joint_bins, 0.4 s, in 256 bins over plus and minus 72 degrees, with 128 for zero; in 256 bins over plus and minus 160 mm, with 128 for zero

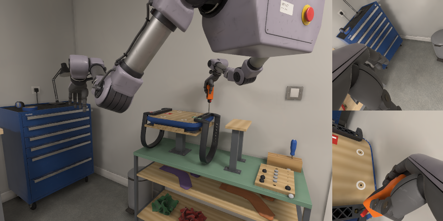R joints 48 18 62 14 -72 -7, 694 -450 1177, 1 -6 -100, 100 -5 1, 33, tips 28 23 124, 23 73 126, 5 69 125, -12 64 121, -32 66 109. L joints 24 24 90 24 -77 0, 592 425 1121, 0 0 -100, -100 0 0, 96, tips 15 12 123, 26 -105 124, 5 -106 125, -16 -106 122, -40 -102 103. Torso joints 668. Base. Camera -350 486 1263, 86 -47 -17, -48 -88 2

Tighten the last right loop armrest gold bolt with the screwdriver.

127 128 126 128 130 128 47 128 128 128 128 128 128 128 128 128 128 128 128 128 128 128 128 128 128 128 128 128 255 128 128 128 128 128 128 128 128 128 128 128 128 128 128 128 128 128 128 128
